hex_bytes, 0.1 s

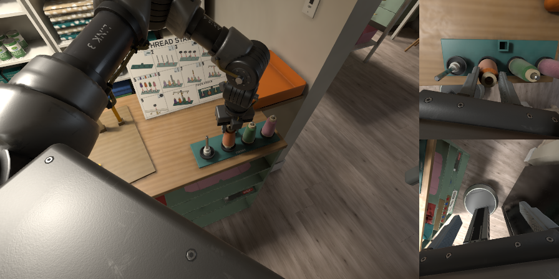R 346 255 91, 0 100 0, 87 0 -49, 110. L 72 530 430, -3 98 20, 99 0 16, 36. Base. Head 29 54. Camera 1524, 0 81 58, 100 0 0

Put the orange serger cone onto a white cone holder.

8008008008008008000007FD7FB817800800800C30800800800800800
